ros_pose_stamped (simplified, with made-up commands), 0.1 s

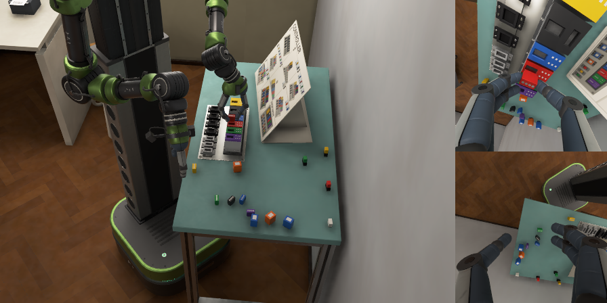R 393 -150 271, 0 0 -100, -91 43 0, 64, tips 0 -41 145, 12 40 146, -12 40 146. L 207 199 117, 20 -20 -96, 42 90 -10, 20, tips 0 14 147, 12 -22 147, -12 -25 146. Base. Camera 1193 -630 1303, -53 43 -73, 63 78 1
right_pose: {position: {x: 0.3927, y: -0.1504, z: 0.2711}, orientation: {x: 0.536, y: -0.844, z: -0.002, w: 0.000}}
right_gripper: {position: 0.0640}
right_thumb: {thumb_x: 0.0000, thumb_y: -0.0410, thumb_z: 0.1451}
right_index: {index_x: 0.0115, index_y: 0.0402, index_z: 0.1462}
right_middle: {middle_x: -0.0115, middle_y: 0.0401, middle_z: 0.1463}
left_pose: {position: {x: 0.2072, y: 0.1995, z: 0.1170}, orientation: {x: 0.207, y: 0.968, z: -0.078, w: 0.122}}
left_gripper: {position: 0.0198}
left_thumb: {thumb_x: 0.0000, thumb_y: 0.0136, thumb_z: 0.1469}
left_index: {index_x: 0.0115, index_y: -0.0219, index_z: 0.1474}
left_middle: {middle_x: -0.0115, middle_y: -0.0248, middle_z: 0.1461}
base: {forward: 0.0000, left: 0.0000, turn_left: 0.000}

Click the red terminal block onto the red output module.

right_pose: {position: {x: 0.3924, y: -0.1508, z: 0.2712}, orientation: {x: 0.536, y: -0.844, z: -0.002, w: 0.000}}
right_gripper: {position: 0.0636}
right_thumb: {thumb_x: 0.0000, thumb_y: -0.0409, thumb_z: 0.1452}
right_index: {index_x: 0.0115, index_y: 0.0399, index_z: 0.1461}
right_middle: {middle_x: -0.0115, middle_y: 0.0398, middle_z: 0.1463}
left_pose: {position: {x: 0.2064, y: 0.1992, z: 0.1153}, orientation: {x: 0.207, y: 0.968, z: -0.078, w: 0.121}}
left_gripper: {position: 0.0046}
left_thumb: {thumb_x: 0.0000, thumb_y: -0.0005, thumb_z: 0.1416}
left_index: {index_x: 0.0115, index_y: 0.0000, index_z: 0.1392}
left_middle: {middle_x: -0.0115, middle_y: -0.0246, middle_z: 0.1460}
base: {forward: 0.0002, left: 0.0000, turn_left: 0.000}
